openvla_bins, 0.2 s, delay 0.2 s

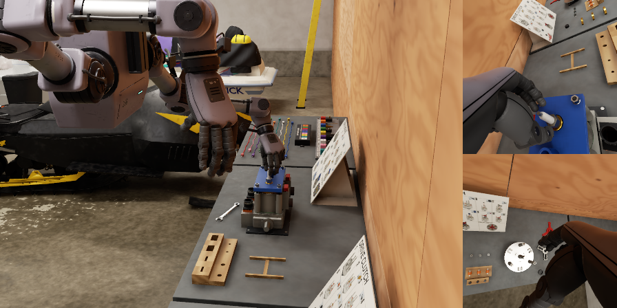R -48 -14 944, -33 75 57, 62 63 -46, 96, tips 15 -12 123, 26 105 124, 5 106 125, -16 106 122, -40 102 103. L 143 61 1994, 3 94 34, -38 -31 87, 34, tips 15 -22 124, 23 -71 126, 5 -71 125, -11 -40 66, -27 -38 59. Base. Camera 1753, -2 -94 -33

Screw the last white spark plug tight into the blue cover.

128 128 128 128 128 128 255 128 128 128 128 128 128 128 128 128 128 128 128 128 128 128 132 108 117 127 91 114 119 128 129 128 128 127 128 128 127 128 128 128 128 128 128 128 128 128 128
